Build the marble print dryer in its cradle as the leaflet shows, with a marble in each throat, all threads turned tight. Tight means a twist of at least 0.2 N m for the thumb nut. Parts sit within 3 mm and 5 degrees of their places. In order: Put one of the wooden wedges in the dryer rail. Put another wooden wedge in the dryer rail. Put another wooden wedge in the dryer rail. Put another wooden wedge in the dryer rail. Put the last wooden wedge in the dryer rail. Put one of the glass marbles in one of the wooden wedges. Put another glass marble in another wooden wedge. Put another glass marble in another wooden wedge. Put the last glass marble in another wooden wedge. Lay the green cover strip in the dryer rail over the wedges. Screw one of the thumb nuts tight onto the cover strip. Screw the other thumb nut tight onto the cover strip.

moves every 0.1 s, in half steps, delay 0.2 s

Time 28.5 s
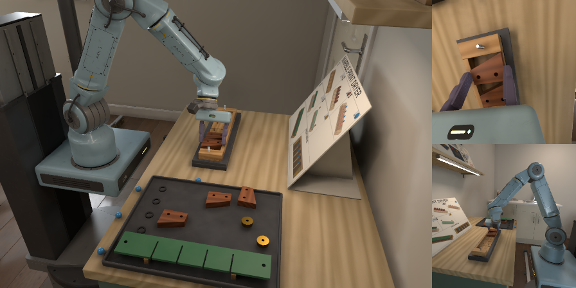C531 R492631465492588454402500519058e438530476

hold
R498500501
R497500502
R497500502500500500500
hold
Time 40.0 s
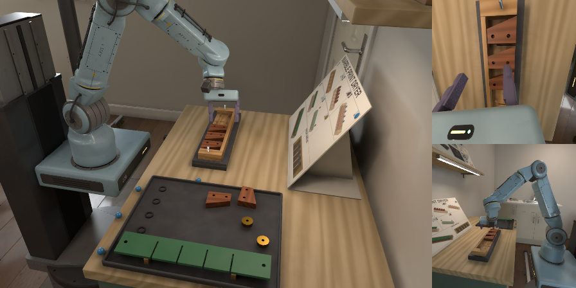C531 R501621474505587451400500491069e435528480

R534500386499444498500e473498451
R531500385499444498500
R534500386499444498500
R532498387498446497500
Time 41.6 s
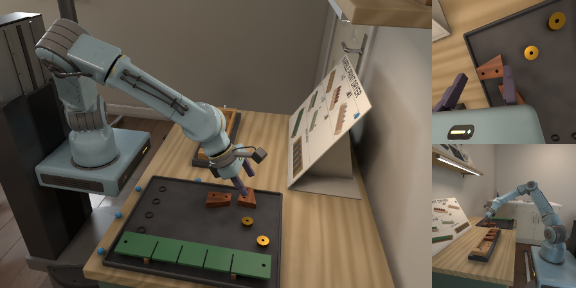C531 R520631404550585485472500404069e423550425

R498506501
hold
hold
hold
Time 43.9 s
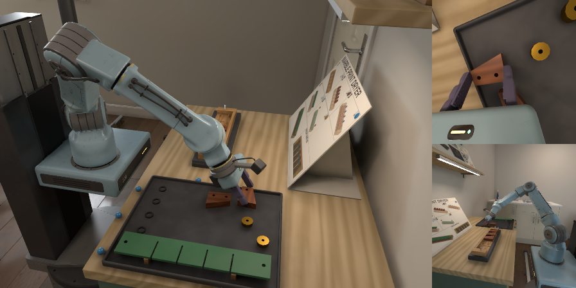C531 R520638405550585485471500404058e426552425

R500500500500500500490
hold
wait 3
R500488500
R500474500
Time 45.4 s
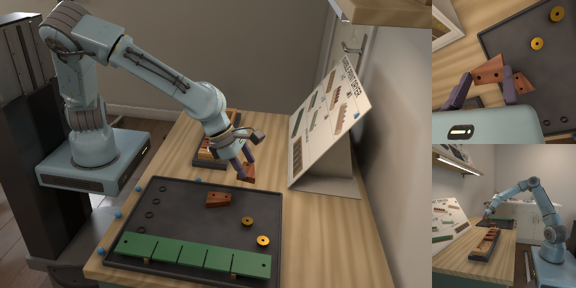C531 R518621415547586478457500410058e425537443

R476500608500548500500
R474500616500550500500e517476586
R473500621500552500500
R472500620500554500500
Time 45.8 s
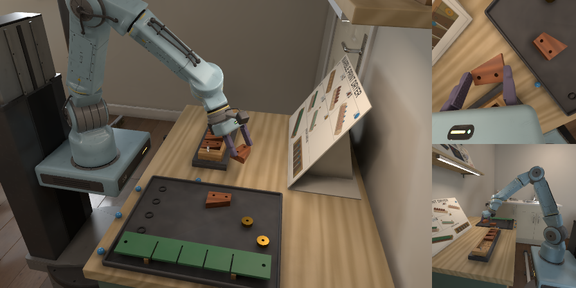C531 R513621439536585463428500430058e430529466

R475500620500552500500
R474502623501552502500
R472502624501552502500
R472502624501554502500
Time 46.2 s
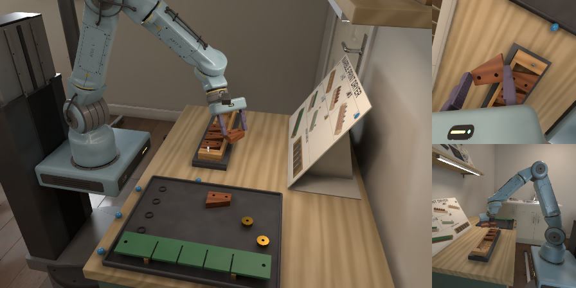C531 R508620465520585451407500463058e435528479

R473504621501552502500
R476508615501548502500e550524534
R479512594500540500500e546524528
R485518566500528500500
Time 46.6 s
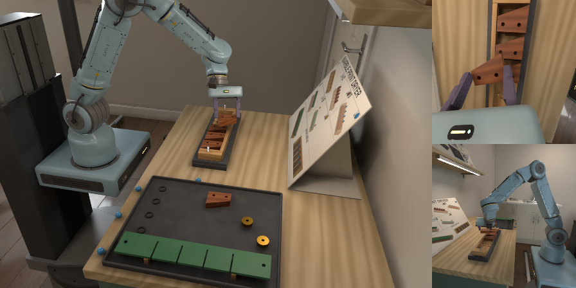C531 R502621491500585448400500501058e444531488

R491518539503516501500
R497516518503508501500
R500512504
R502508499
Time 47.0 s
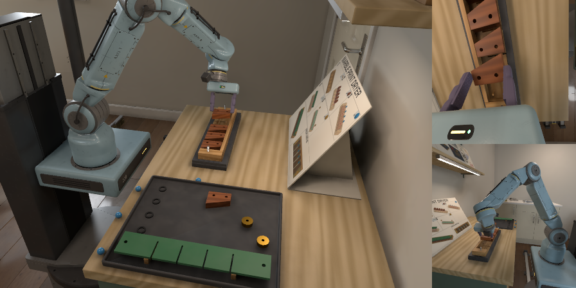C531 R499624504490585449402500520058e450535491

R499504498
R500502500
hold
hold
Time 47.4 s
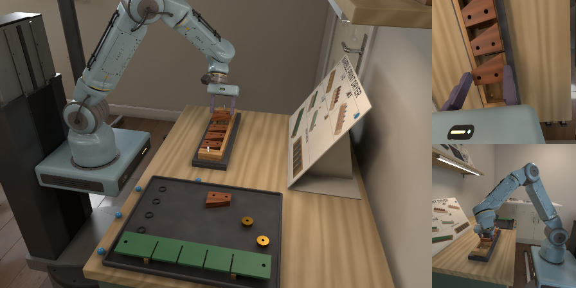C531 R499626504490586449402500520058e451535491

hold
R500502500
R498506501500498500500
R498510501
R500512500
R500514500
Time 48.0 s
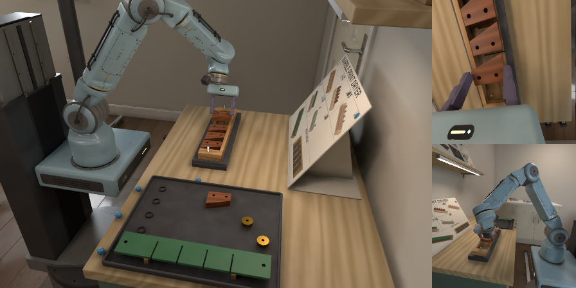C531 R499627504490586449402500519058e451535491

R500514500
R500510500
R500508500
hold
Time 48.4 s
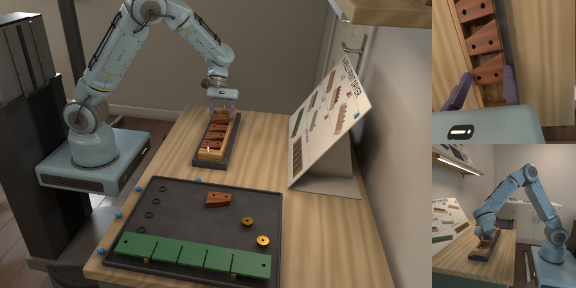C531 R499630504490585449402500519058e453536491

hold
R500500500
hold
R500500500500500500511
hold
R498500501
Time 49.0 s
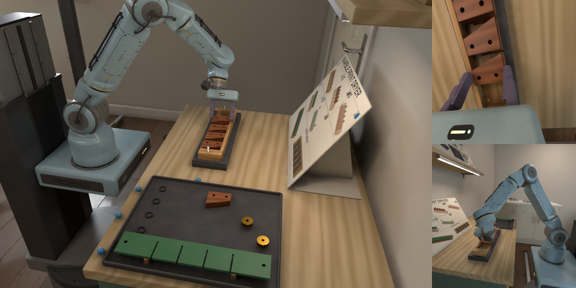C531 R499630504490586449402500519058e453537491

hold
R497498499
hold
R498500501
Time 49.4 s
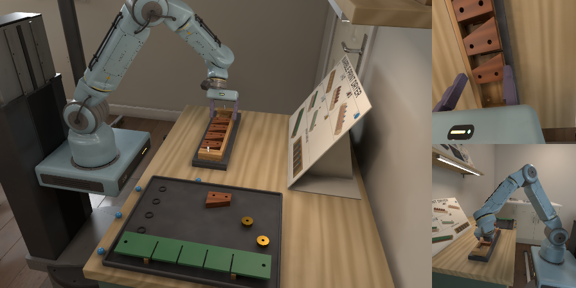C531 R499630504490586449402500519069e453537491

hold
hold
hold
R500490500
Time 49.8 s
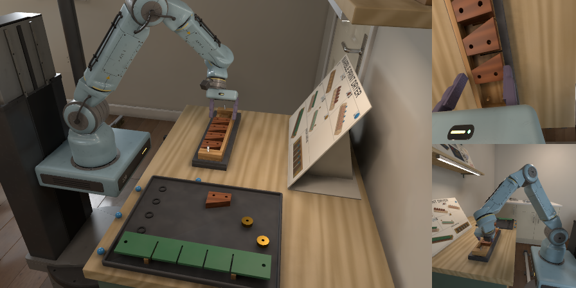C531 R499630505490586449402500519069e453536491

R500478500
R501464497500504500500
R501456490500508500500
R501466471500524500500
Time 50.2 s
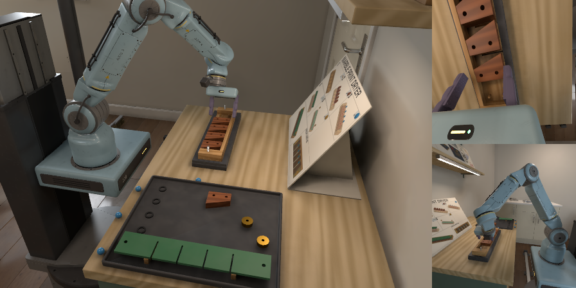C531 R499626504489586449402500520069e450535491

R502482451500544500500
R506494427500566500500
R505498414501580502500
R506500406501588502500e522520446
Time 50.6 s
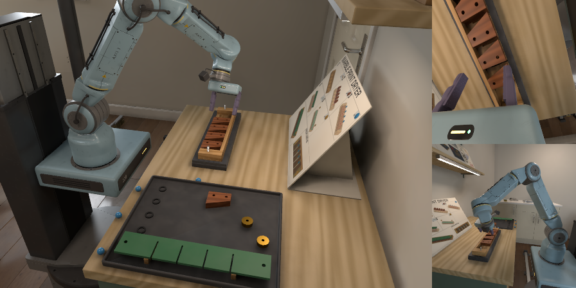C531 R499621494475586455413501549069e449534487

R509502406500588500500e521522439
R509502406500588500500
R510500408500590500500
R512500407500590500500
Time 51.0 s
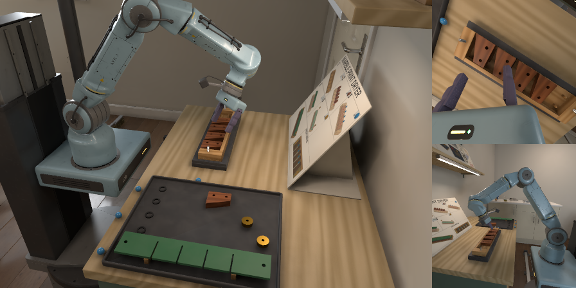C531 R501621474452586481463500593069e453539475

R514500406500588500500
R515500408500588500500
R518500408500588500500
R518502406500588500500
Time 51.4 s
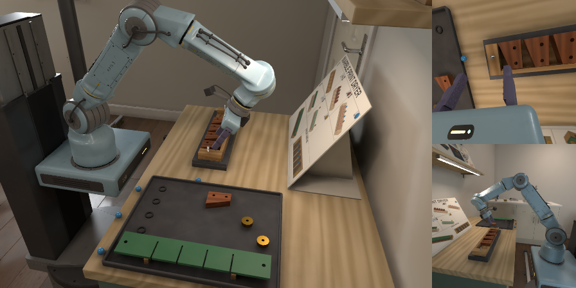C531 R503621454451586515530500595069e455544462

R520502404499590498500
R519500407499588498500
R520500404501588497500
R522506403502588499500
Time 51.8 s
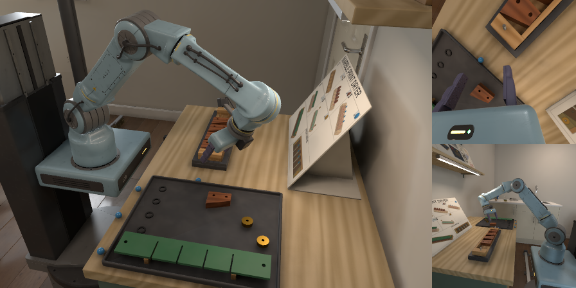C531 R507621433472586541583501556069e455550450

R520512409500584500500e489524453
R517520423500570500500
R511526443499550498500
R507532467499528498500
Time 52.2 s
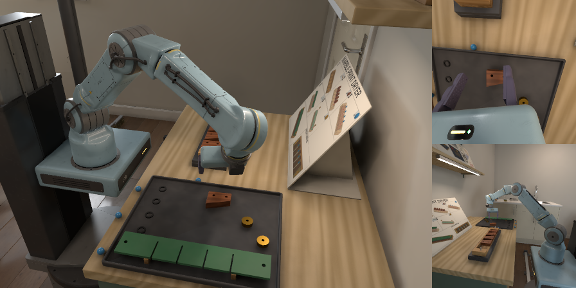C531 R511623414501586550600500498069e453555440

R503532486500512500500
R502530496
R501526502
R501516502
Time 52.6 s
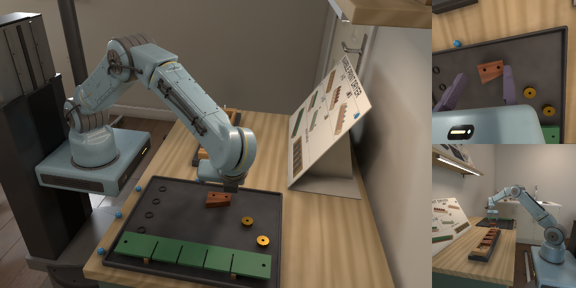C531 R512630409508586550599500484069e454558437

R500508500
R500504500
hold
hold
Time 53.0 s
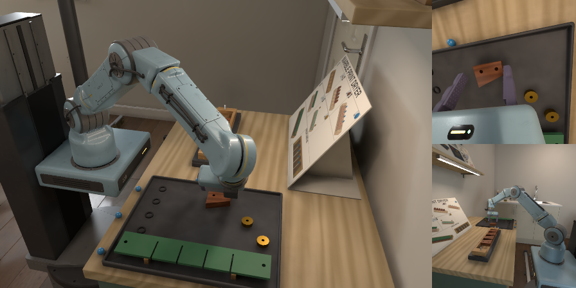C531 R512633409508586550599500484069e454559437

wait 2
R500504500
R498510501
R499512503
R501512502
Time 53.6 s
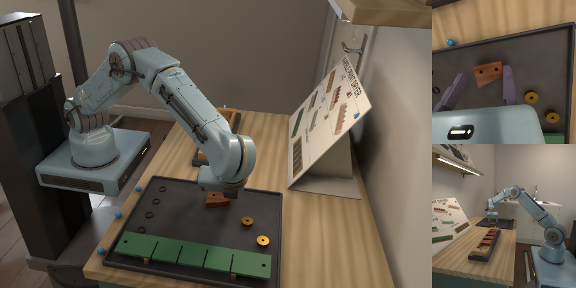C531 R512634409508587550599500484069e454559437

R498514501
R496514500
R496512500
R496508500
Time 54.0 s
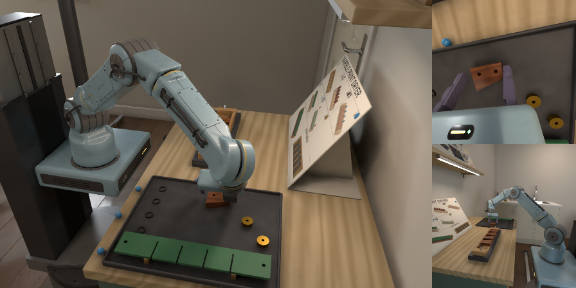C531 R512636409508587549599500484069e455559437

R496504500
hold
hold
R500500500500502500481
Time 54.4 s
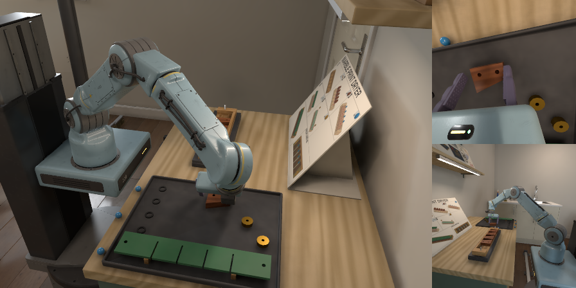C531 R511637410508587550599500484069e454559437

hold
hold
hold
hold
hold
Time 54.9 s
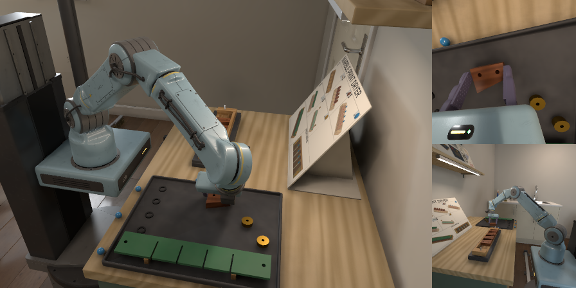C531 R511637410508587549599500483058e454559437

R500490500
R500476500
R500456500
R499440503
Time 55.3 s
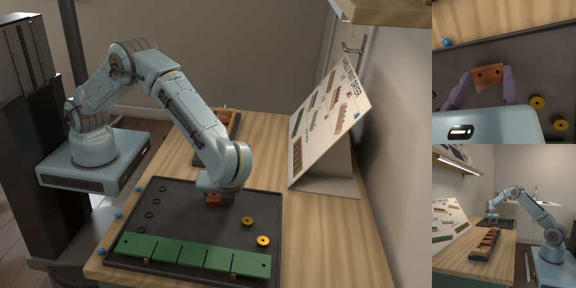C531 R511635410508587549599500483058e454558437

R499438513
R502448529
R503468557
R503484583
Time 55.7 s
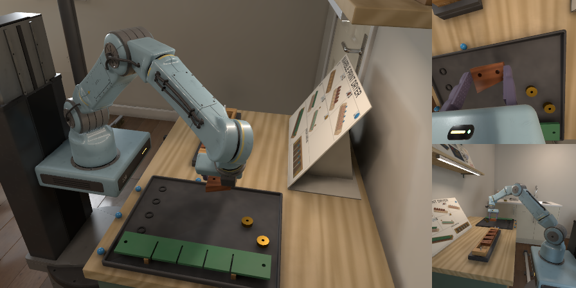C531 R511623413509587549599500483058e451553441

R505494601
R506498614
R506500622
R503500621498502501500
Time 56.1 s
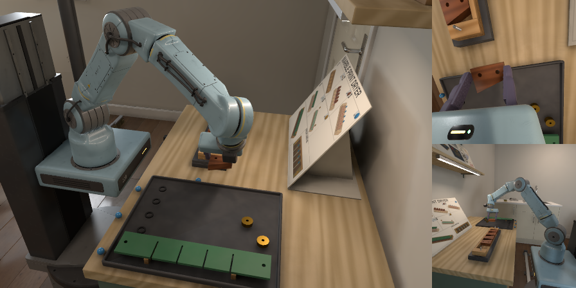C531 R513621434509587549599500483058e449543454

R504500618
R504498618
R505500620
R505500620
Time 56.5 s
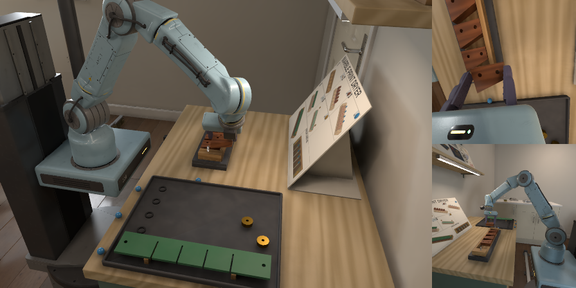C531 R514621460509587549598500482058e446536468

R504500618500502500500
R504500618
R504498618
R506502617
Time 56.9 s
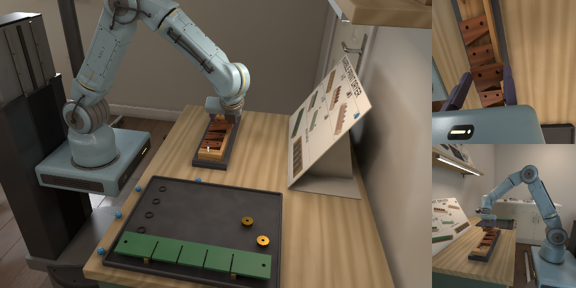C531 R515621486510587548598500481058e444532479

R504504611
R504508599503502501500
R503512576
R501516549
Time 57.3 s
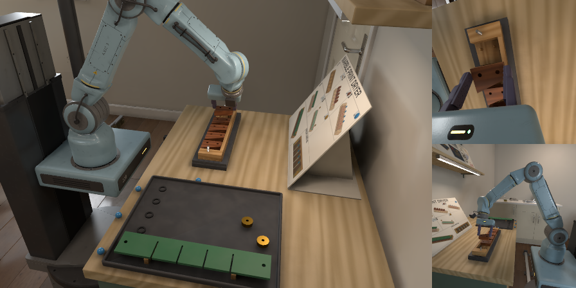C531 R517622510510587549598500480058e444531488

R501514523
R500512507e507502496
R500508500e505502492
R500506500
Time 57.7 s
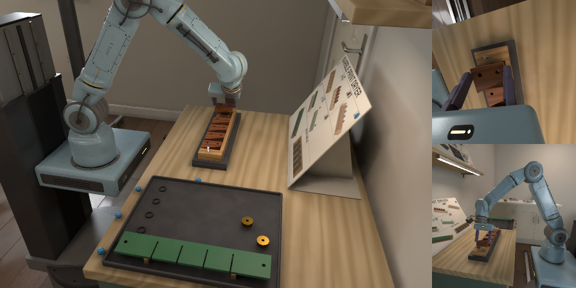C531 R517625517510587549598500480058e446532490

hold
hold
hold
hold
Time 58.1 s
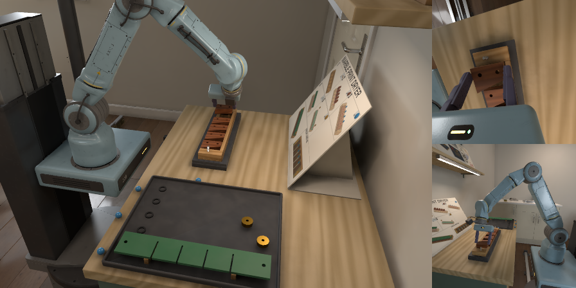C531 R517626517510586549598500480058e447533490

hold
R499502498500502500500
R498504497
R498508497
R499512498
R500514500
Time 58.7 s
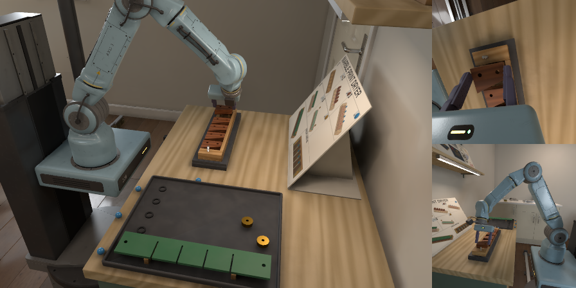C531 R517627517510586549598500479058e447533489

R500514500
R500512500
R500508500
R500504500
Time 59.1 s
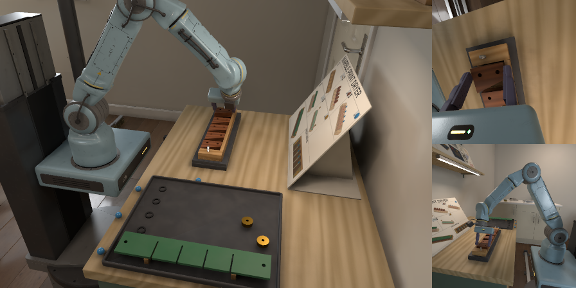C531 R517630517510586549598500479058e448534489

hold
hold
R502500499500502500511
hold
R503500501
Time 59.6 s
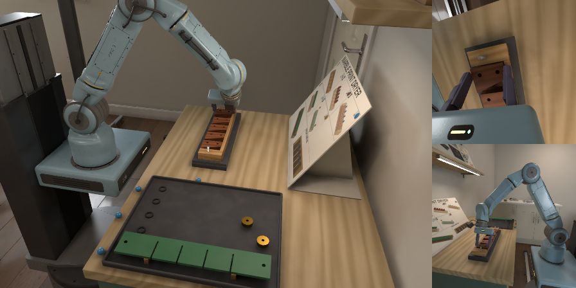C531 R517630517511586549598500479059e449534489

R503498501
hold
R502500499
hold
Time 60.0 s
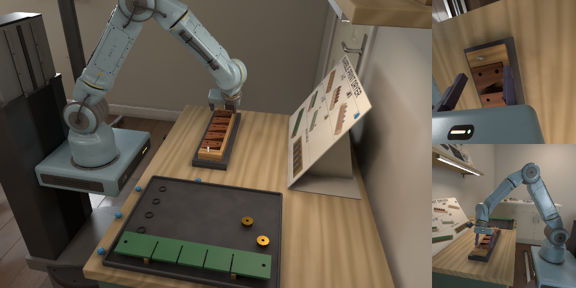C531 R517630517511586549598500478069e449534489

hold
hold
R500490500
R497476499
R496462498
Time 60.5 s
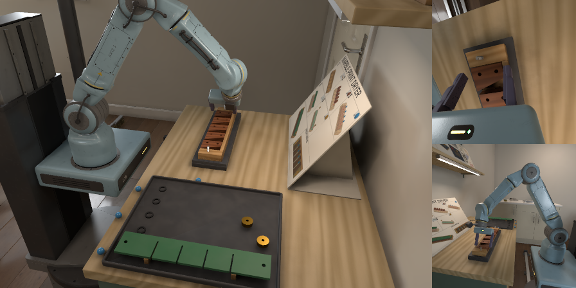C531 R517630516511586549598500478069e449534489

R495456492497504499460
R483466473497512499460
R469480451500522500460
R453494426500532500468
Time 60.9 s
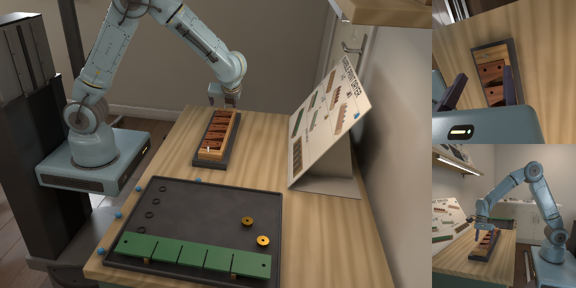C531 R516622515512587548597500476063e442530490

R442500409498540501500
R437500400498544501500
R436500399498544501500
R433500398497544502500
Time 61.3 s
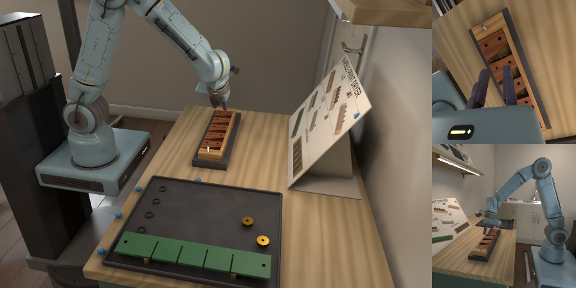C531 R505621498524587543588500452026e428524487

R432502396498546504500
R433500398499546503500
R433500395498546501500
R433500395497546502500
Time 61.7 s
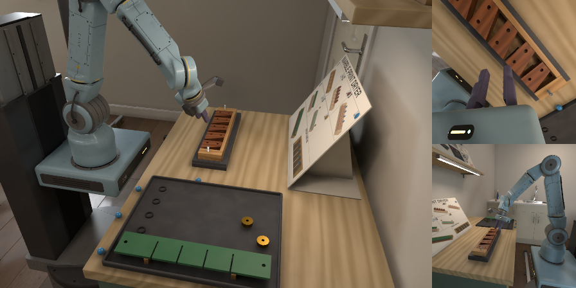C531 R490621476536588532566500425026e415521486

R431502395498546504500
R432502396499544503500
R433500395499546503500
R432500394499546503500
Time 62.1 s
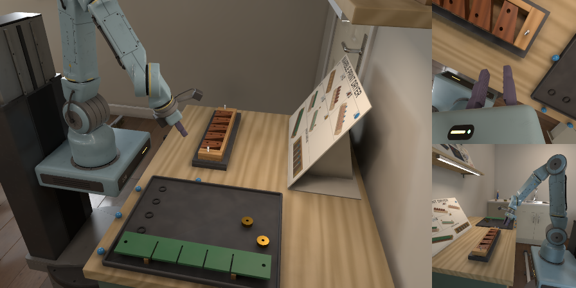C531 R475621453543589517537500407026e407520485

R432504396499544503500
R435510401498542504500
R439514408499540503500
R454522427498532501500
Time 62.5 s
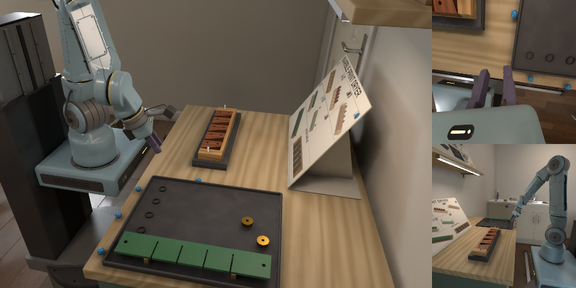C531 R459621431545589502503501400026e406520481

R469530451498522501500
R484534475498512501500
R495536492
R500532500
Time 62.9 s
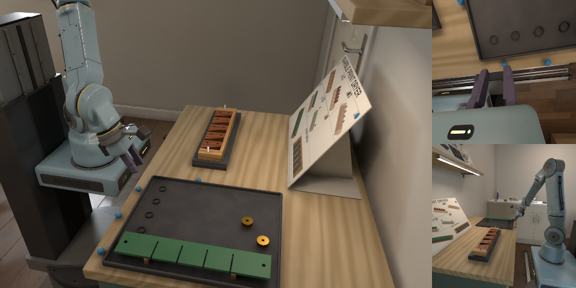C531 R450626417543590492482500402026e411522475

R500524500
R500516500
R500510500
hold
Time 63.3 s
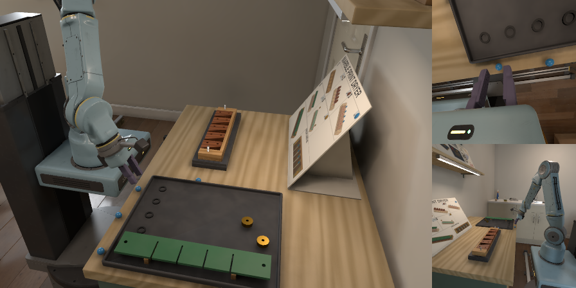C531 R450633416543590491481499402026e415523471

hold
hold
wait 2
R501508502
R502514503
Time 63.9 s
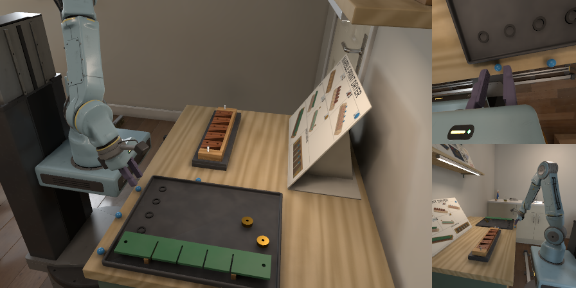C531 R450633416543590491482499402026e415524470

R502516503
R499516503
R499522503
R499526503
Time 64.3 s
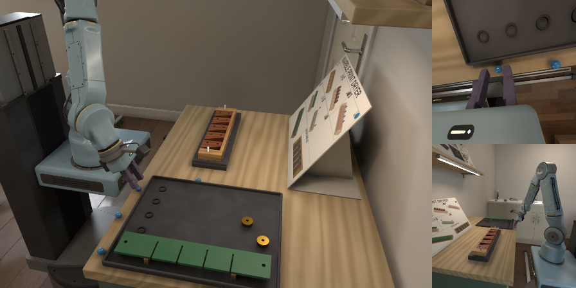C531 R450637417543590491482499402026e417524468

R500522504
R502516506
R500508504
hold
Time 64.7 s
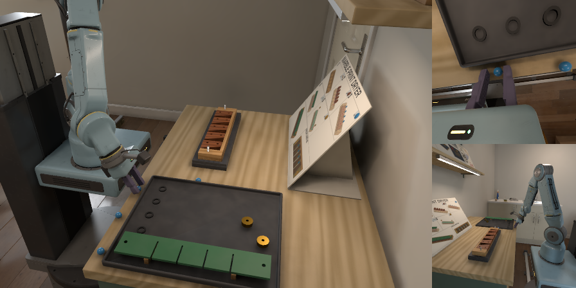C531 R450641418543590491482499402026e420526465

hold
R500500500502500499487
hold
hold
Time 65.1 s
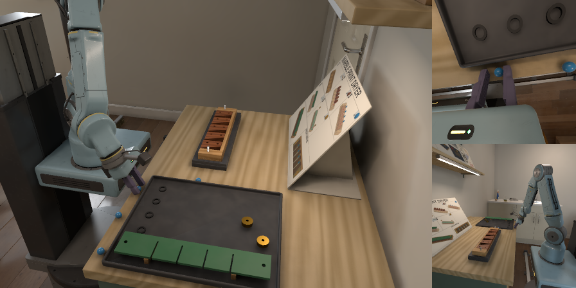C531 R450642418543590492482500402024e420526465

hold
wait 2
R500488500
R500474500
R498452501
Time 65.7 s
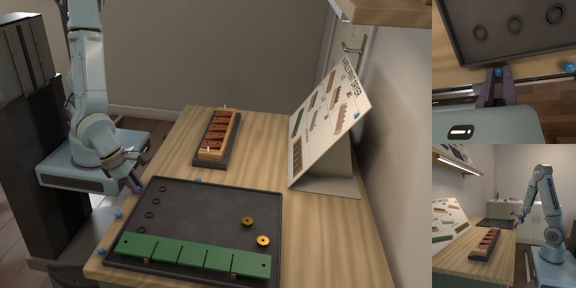C531 R450641418543590492482500402015e419526465

R501434502
R508428509501498502500
R521436518501494502500
R542456537500490500500
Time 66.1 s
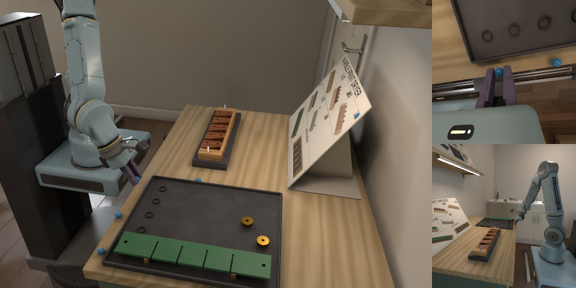C531 R450630419544590492482500402015e411522475

R563474557499486498500
R578490574499480498500
R589496583499478498500
R592500586500476500500
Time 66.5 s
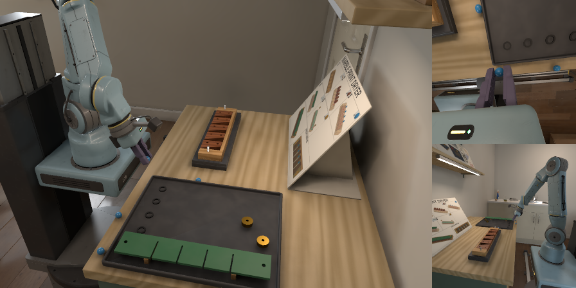C531 R461621428544590496491500400015e407520482

R595500589502476499500
R594500587501476497500
R594502587501476497500
R589506583501478497500
